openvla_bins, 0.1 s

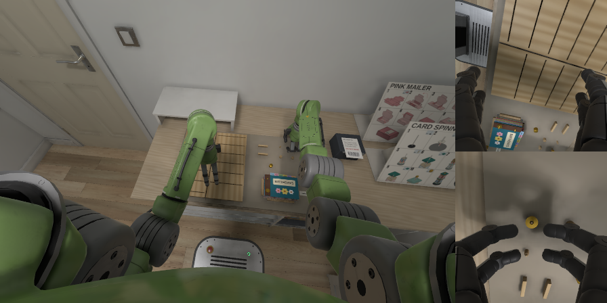R 318 -31 920, 0 52 86, 6 85 -52, 28, tips 18 -22 131, 18 22 131, -18 22 131, -18 -22 131. L -72 56 719, 0 51 86, -16 -85 51, 126, tips 18 74 147, 18 -75 147, -18 -74 147, -18 74 147. Base. Camera 813, 0 -52 -86

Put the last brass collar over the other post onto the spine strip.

128 130 130 128 128 128 57 128 128 128 128 128 128 128 128 128 128 128 128 128 128 128 128 128 128 255 128 128 128 128 128 128 128 128 128 128 128 128 128 128 128
